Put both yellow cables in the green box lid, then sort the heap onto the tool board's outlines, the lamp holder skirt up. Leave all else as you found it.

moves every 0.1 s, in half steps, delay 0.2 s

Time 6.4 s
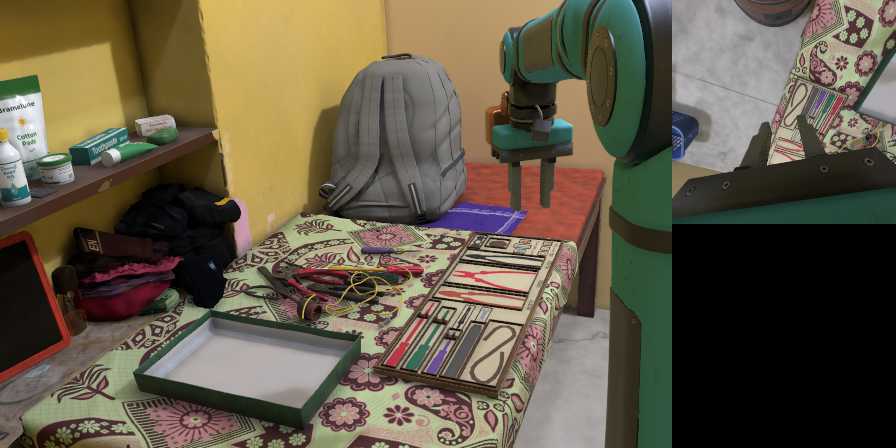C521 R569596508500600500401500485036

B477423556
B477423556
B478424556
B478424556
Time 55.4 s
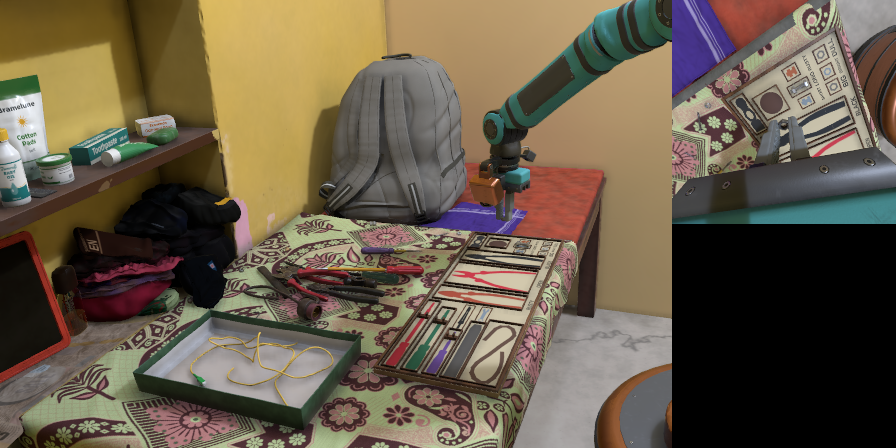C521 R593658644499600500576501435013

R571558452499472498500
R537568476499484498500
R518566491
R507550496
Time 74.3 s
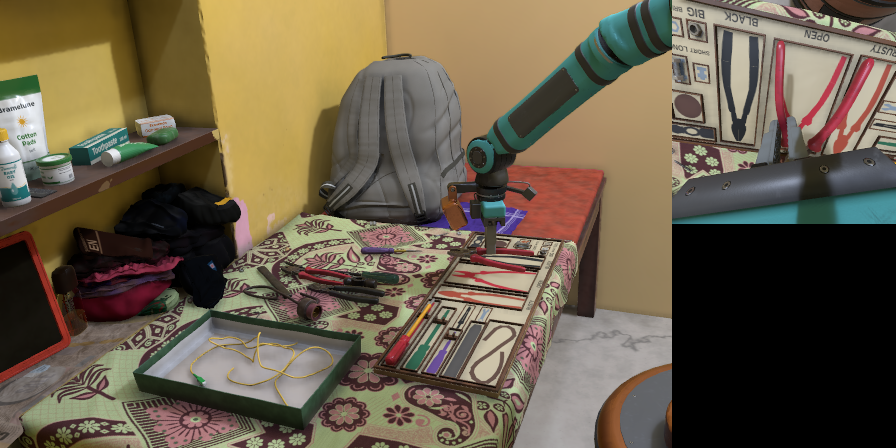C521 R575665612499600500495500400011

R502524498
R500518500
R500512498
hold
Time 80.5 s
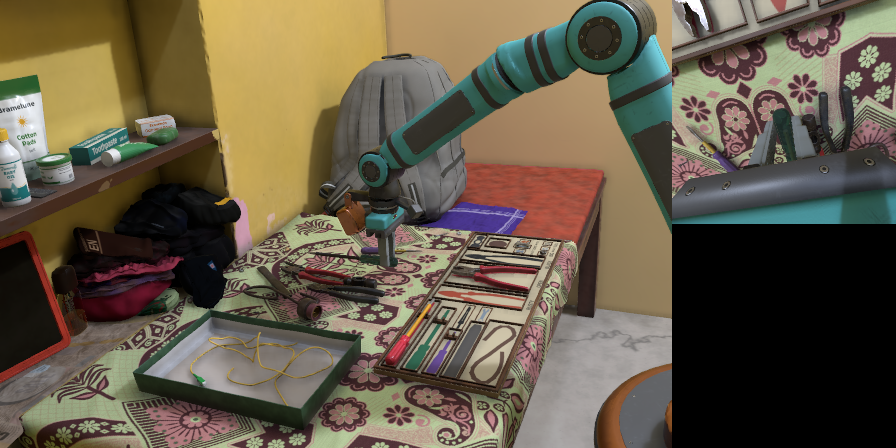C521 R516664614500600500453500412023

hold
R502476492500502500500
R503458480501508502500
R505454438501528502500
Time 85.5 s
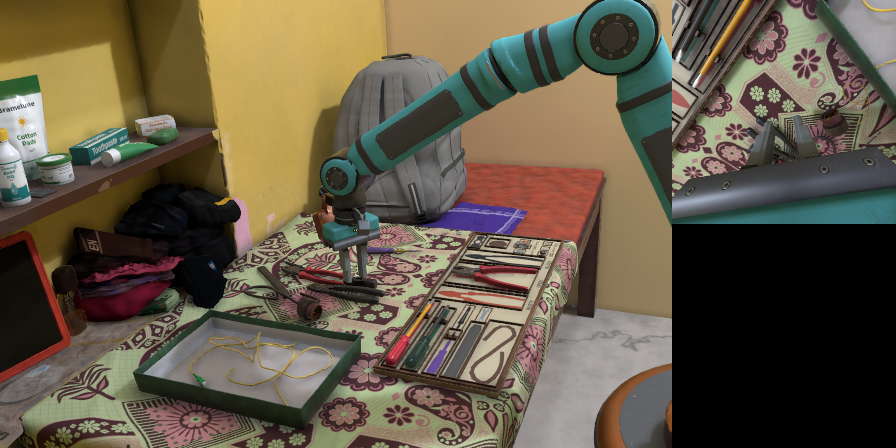C521 R494657585501600499420500440027

R477554556501470501500
R489544525
R499526506
hold
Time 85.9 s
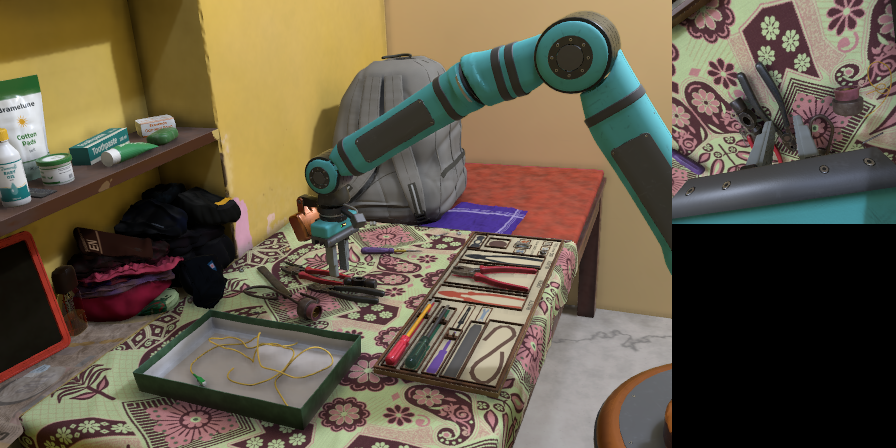C521 R488664599501600499438500421027

hold
R502498499500500500500
hold
R502498499500500500495
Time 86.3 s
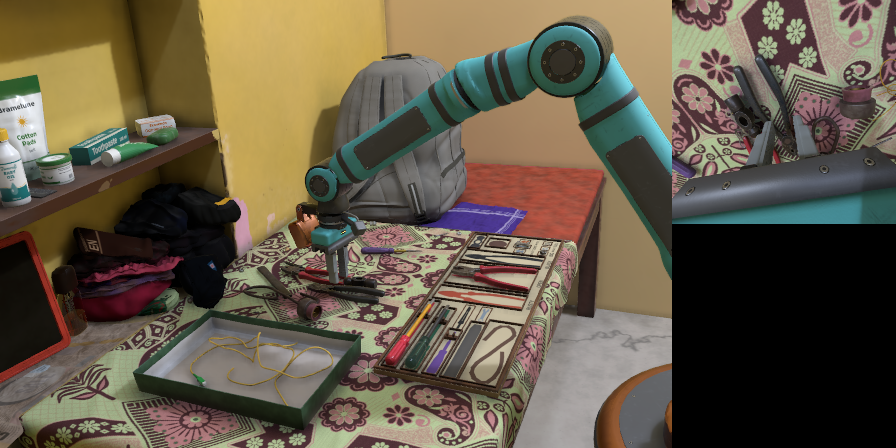C521 R487667600500600500440500420027

R499508498
R499522498501502502500
R499538498
R499546498
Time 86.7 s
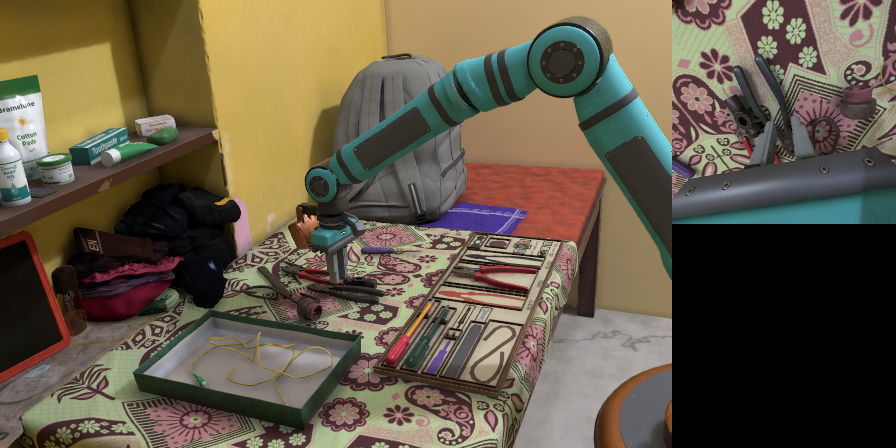C521 R487669600500600500440500420022

R500542500500502500500
R500536500500502500497
hold
R502508499
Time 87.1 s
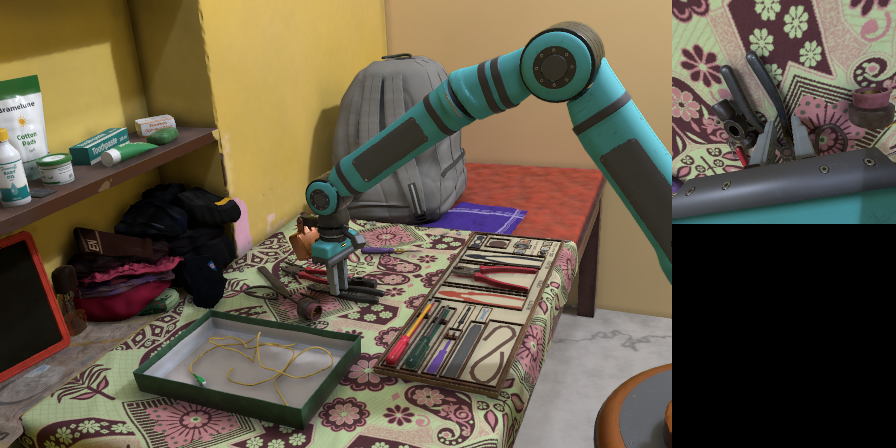C521 R487676600500600500439500421019

hold
hold
R502496499500500500481
hold
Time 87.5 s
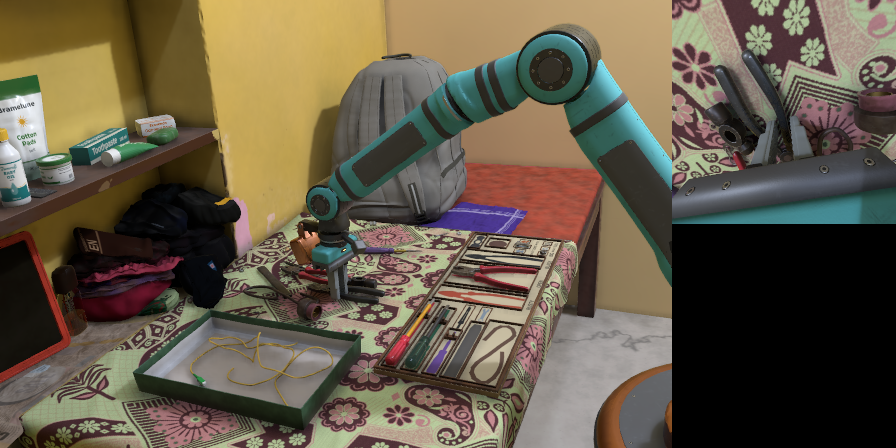C521 R487678600500600500438500421019

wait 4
R502482499501500502500
R502464499
R502442499
R503428500
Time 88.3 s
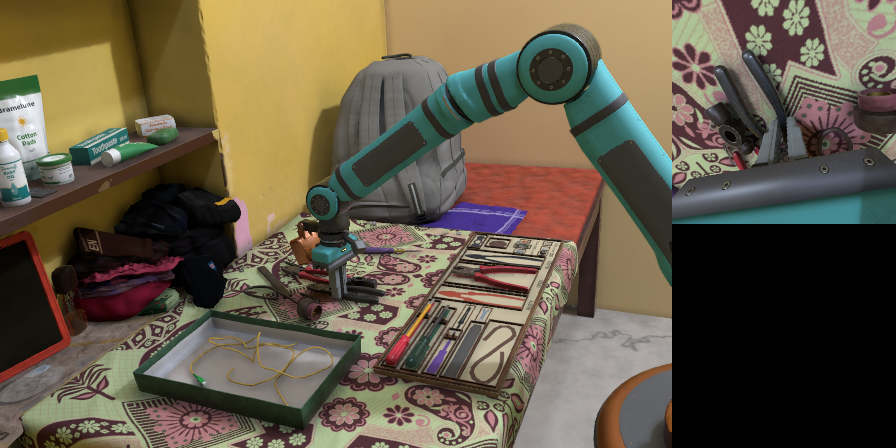C521 R487676600500600500438500421010

R502430499
R502442499
R502462499
hold
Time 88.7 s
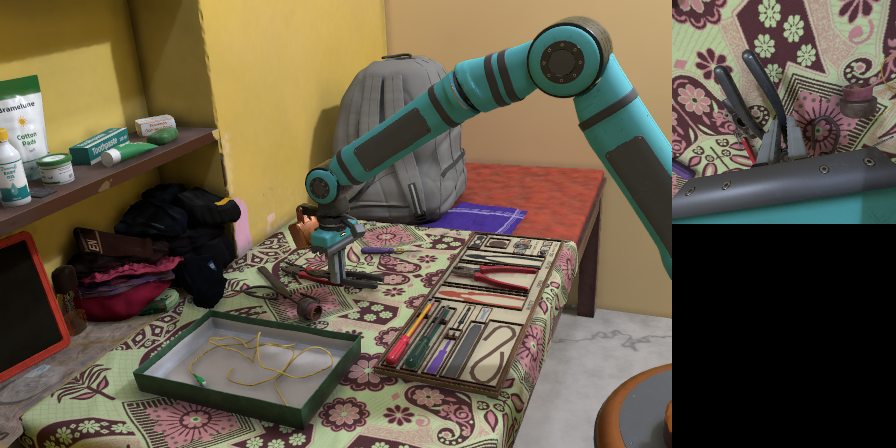C521 R487667600499600500438500421010

hold
hold
R504472499
R514454502
R551450513
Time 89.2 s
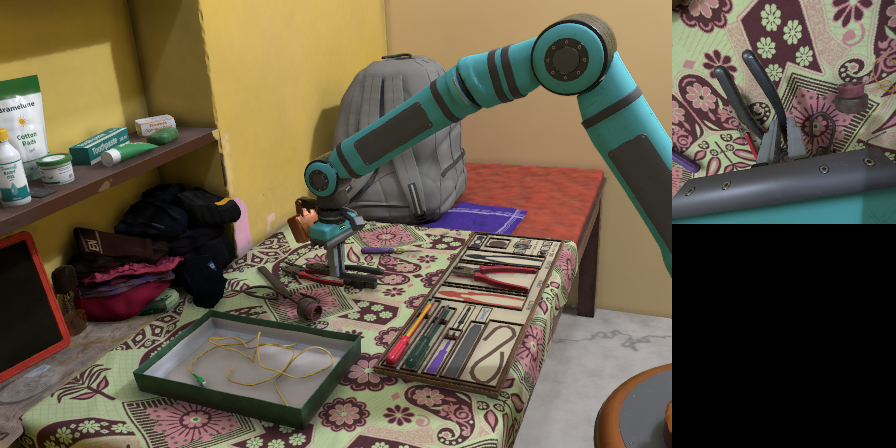C521 R487664600500600500438500421010

R594462523
R633478534
R654488537
R664494542500498497500
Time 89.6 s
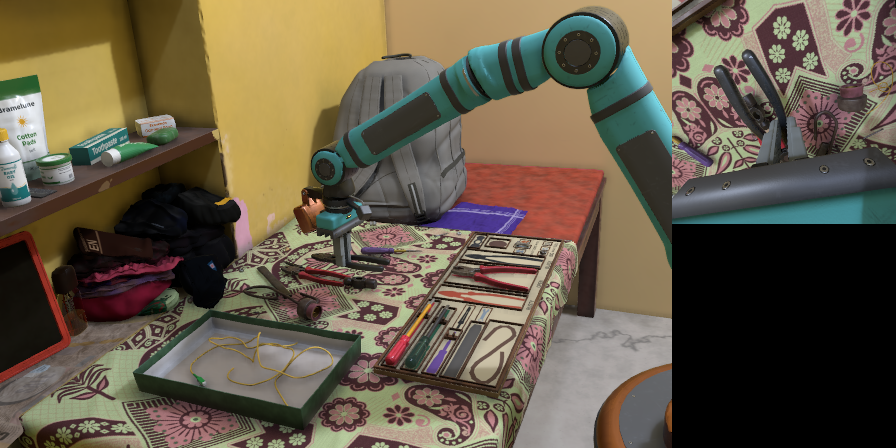C521 R493658602499600500438500421010

R667496542
R669496541
R667494540
R670494541
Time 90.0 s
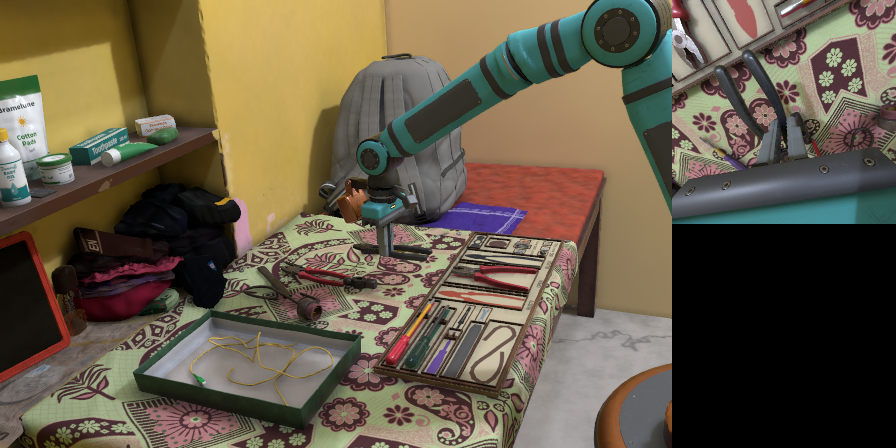C521 R519658609500600500439500421010

R670496541
R668496542
R667496541502498499500
R664500540
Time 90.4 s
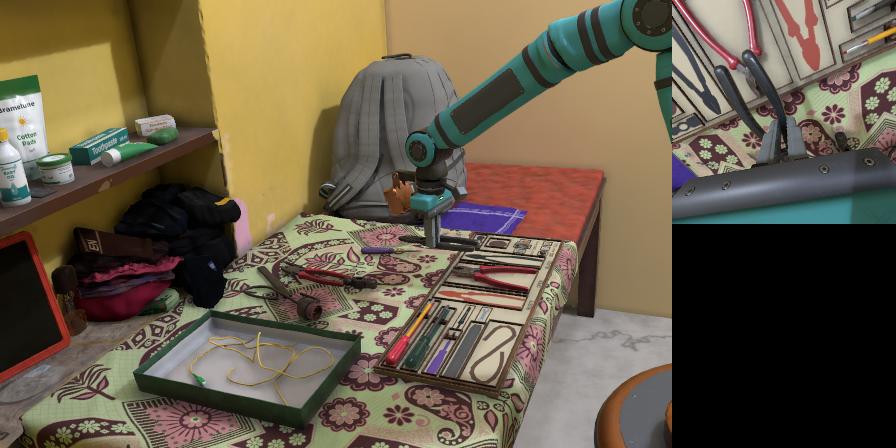C521 R546657616500600500439500421010

R655510538
R620532529
R583554520
R543564510
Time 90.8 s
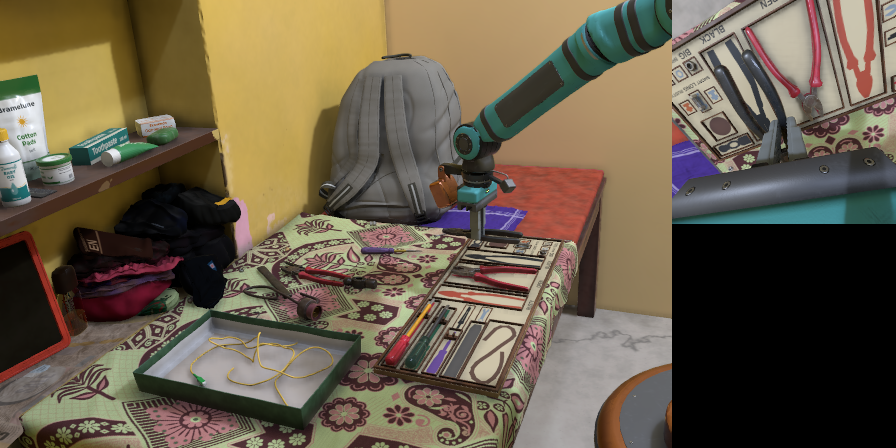C521 R575659623500600500440500420010

R519562506
R507548502
R503532500
R502522499
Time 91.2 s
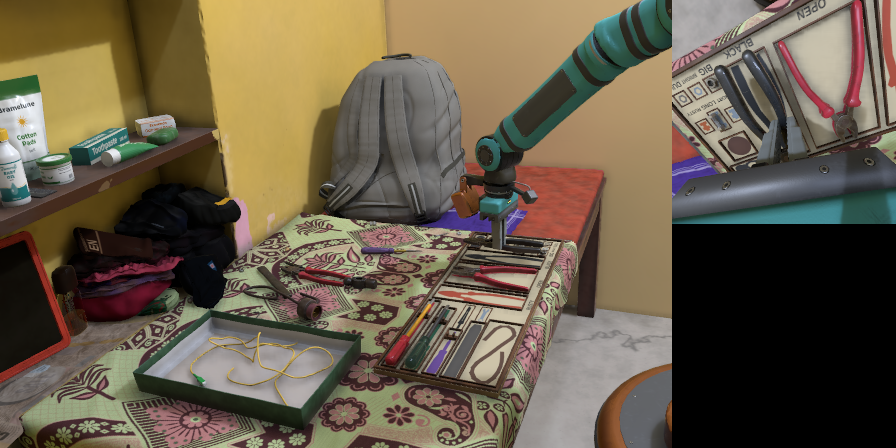C521 R583669625500600500440500420010

R502518499
R502512499
hold
hold
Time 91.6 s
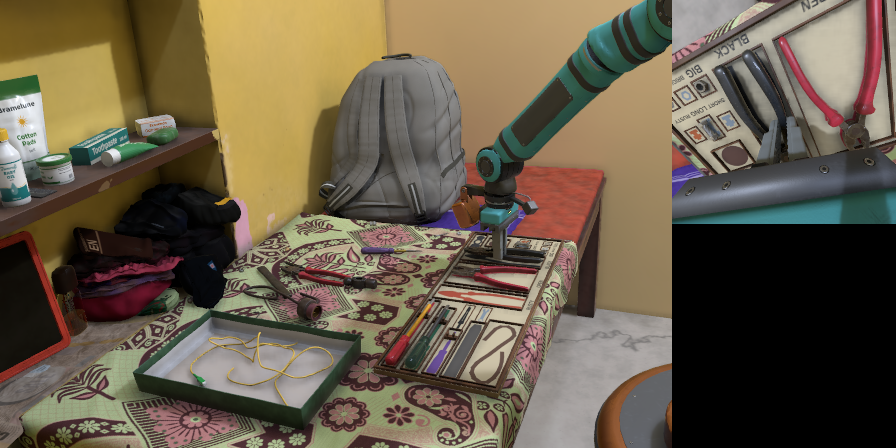C521 R583673625500600500440500420010

hold
R502496499500500500510
R502496499500500500507
R502494499
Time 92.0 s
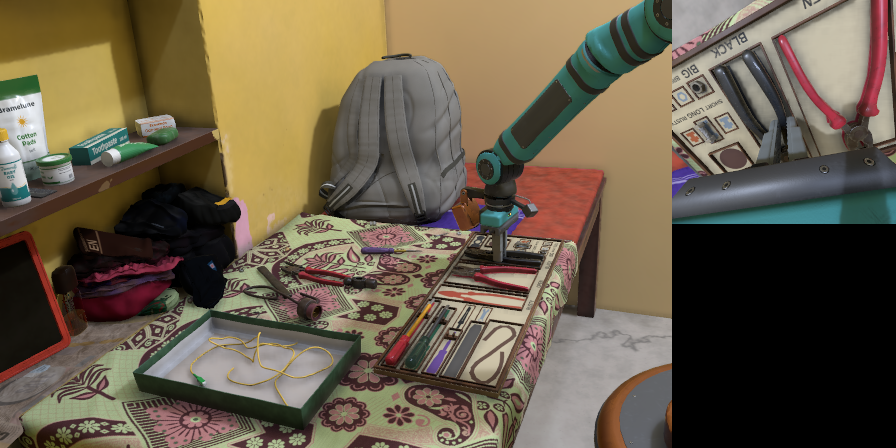C521 R583674625500600500440500420010

R502476499
R499452498
R482420496500498500500
R457402492500496500505
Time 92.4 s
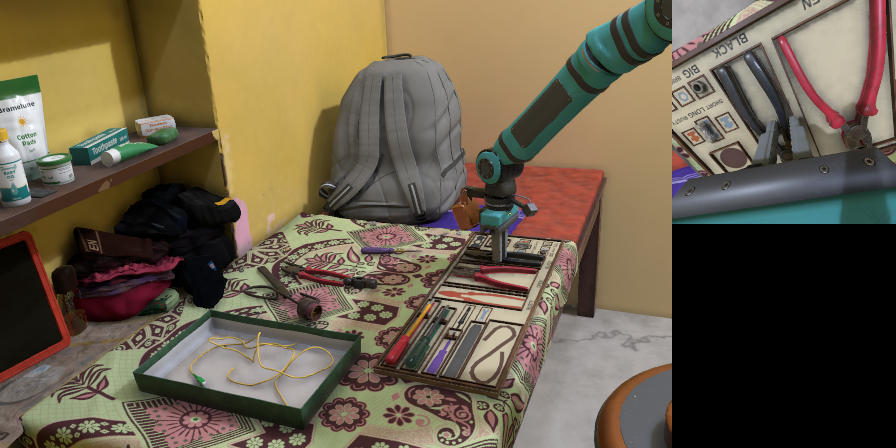C521 R583674625500600500440500420017

R412416486500492500500
R373446480500490500507
R346476475498488501500
R335492474498486501504
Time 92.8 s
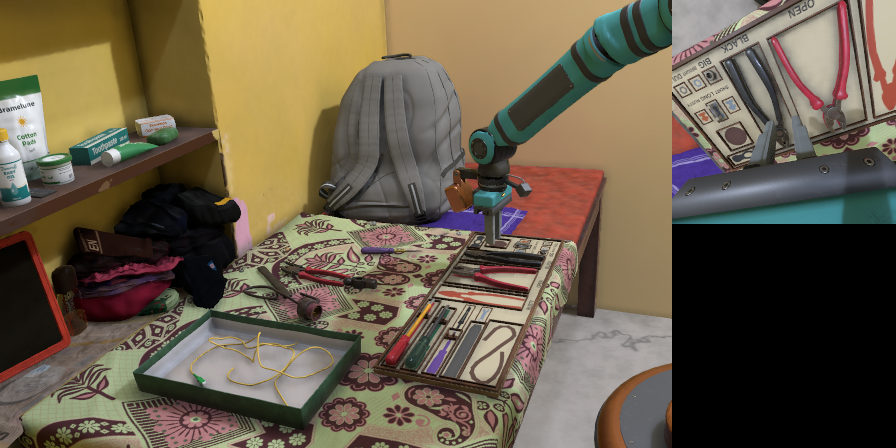C521 R577660624500600500441501419022

R332496473499486503500
R332498473499486503504
R332498472499486503500
R332498471499486503504
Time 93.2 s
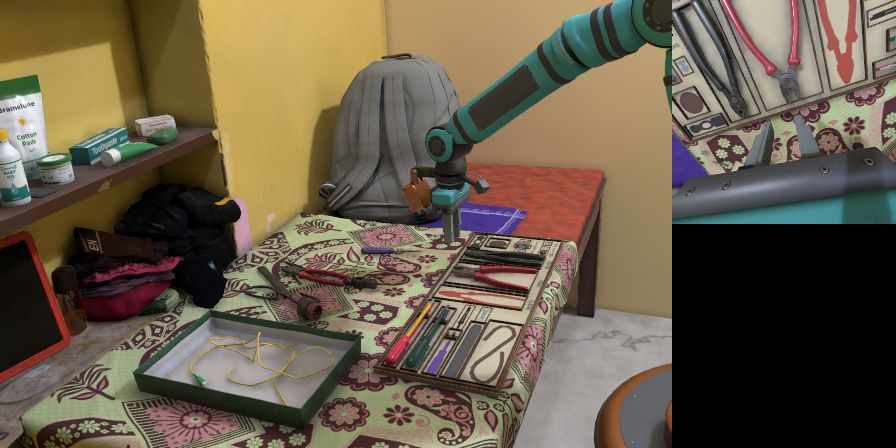C521 R551657620501600500447500415030

R331498473500486500500
R334502474500486500500
R349516476499486503500
R371532478499490503500
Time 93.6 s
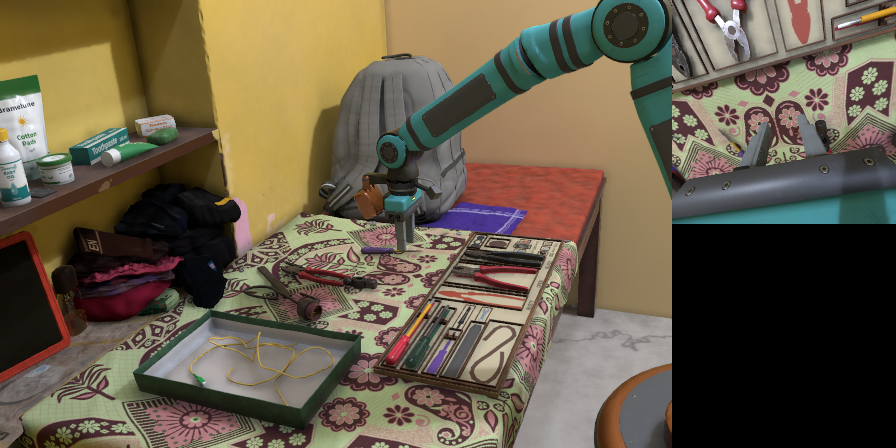C521 R524657616500600500454500411038

R416546486499494503500
R455548492501496502503
R485534496
R497518497
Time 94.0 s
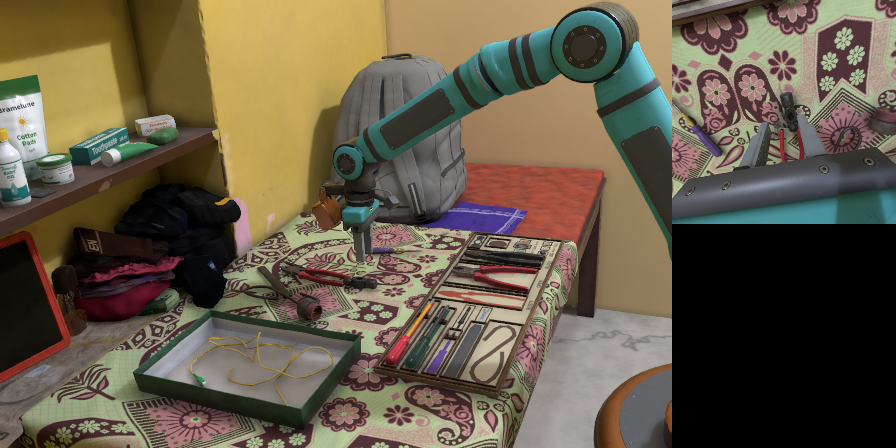C521 R501662613501600500460500408038

hold
hold
hold
hold
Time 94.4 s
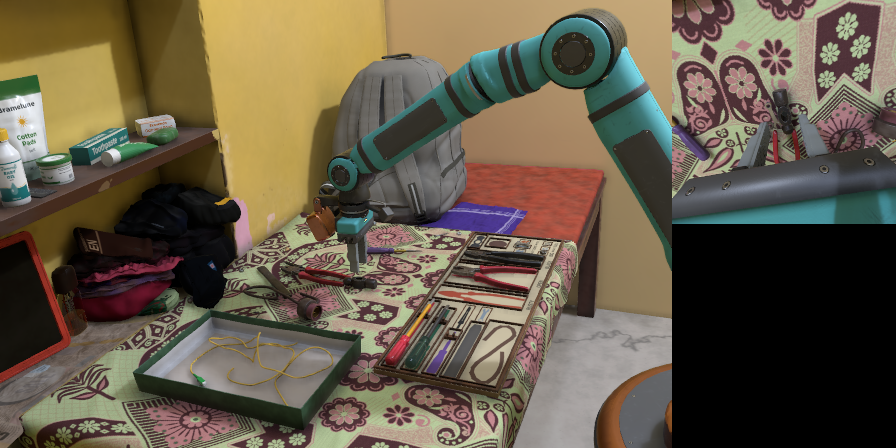C521 R499666612500600500461500408041

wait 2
R502508499500502500494
R500522500500504500491
R500538500500506500500
R500546500
R502544499
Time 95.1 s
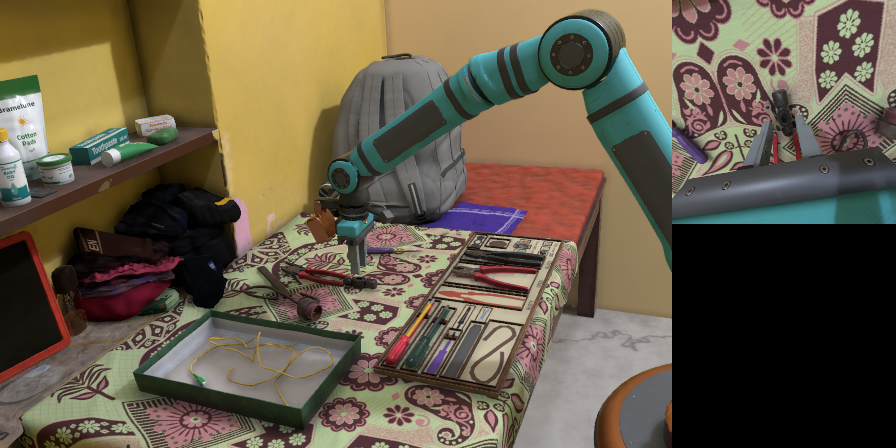C521 R499669612500600500460500408032

R502536499
R502520499
hold
hold
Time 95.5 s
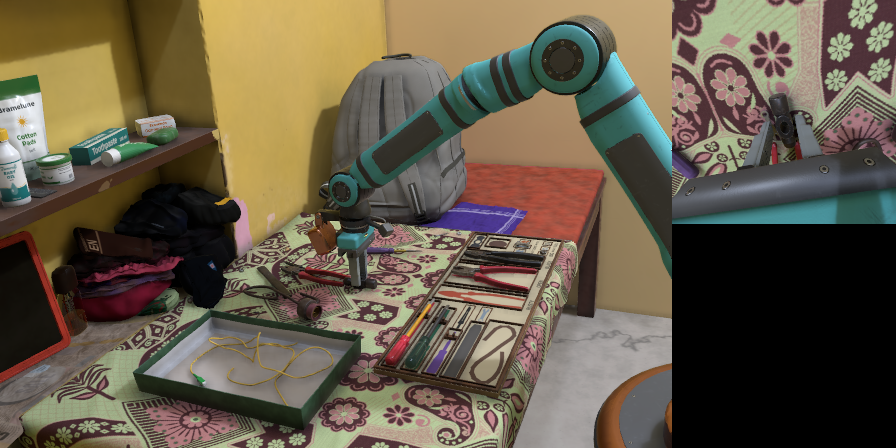C521 R499677612500600500459500409032

R502498499500500500492
hold
R502498499500500500492
hold
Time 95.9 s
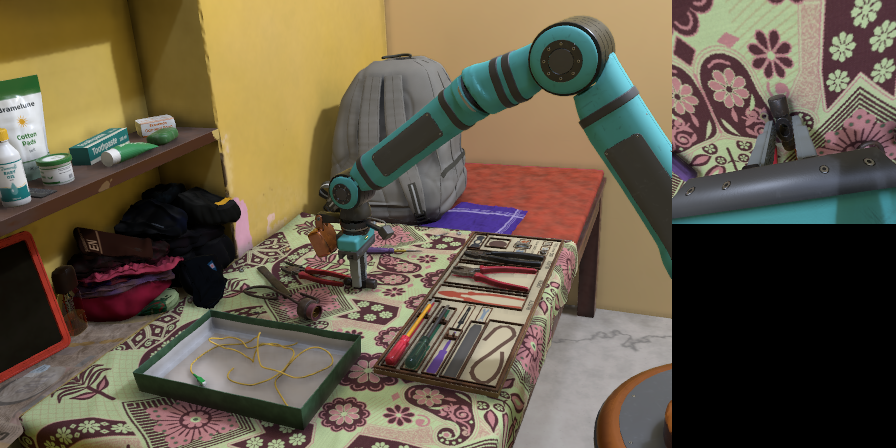C521 R499677612500600500459500409024

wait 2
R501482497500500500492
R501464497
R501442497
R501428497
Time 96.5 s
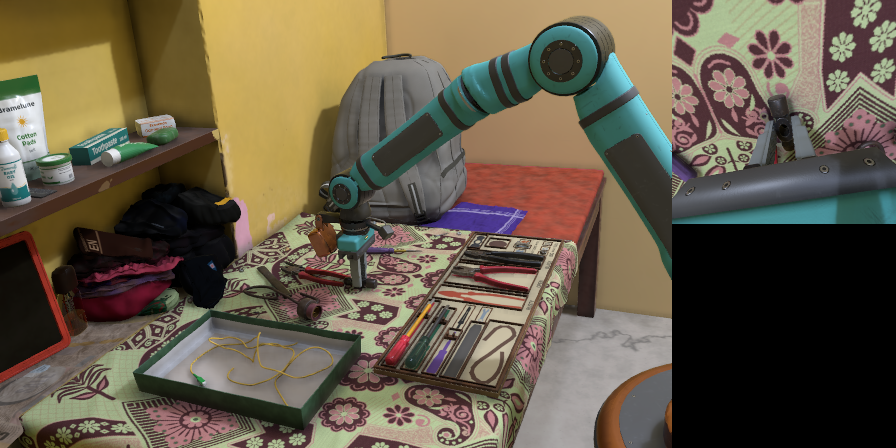C521 R499676612500600500459500409022

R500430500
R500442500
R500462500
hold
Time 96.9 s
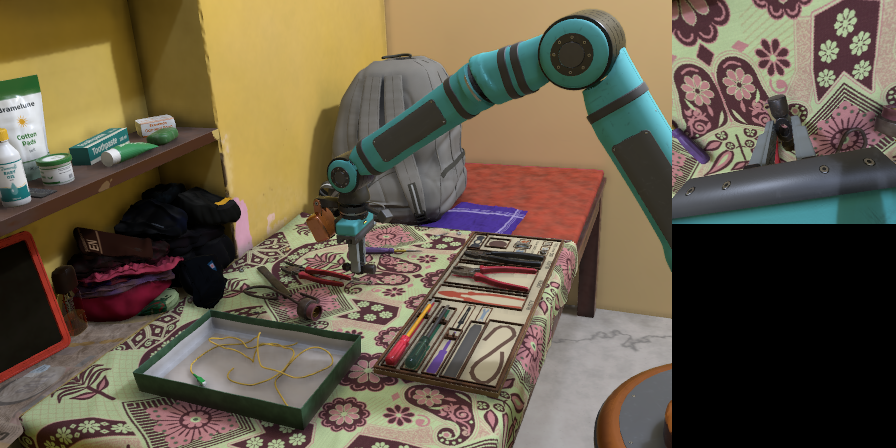C521 R499666612500600500459500409022

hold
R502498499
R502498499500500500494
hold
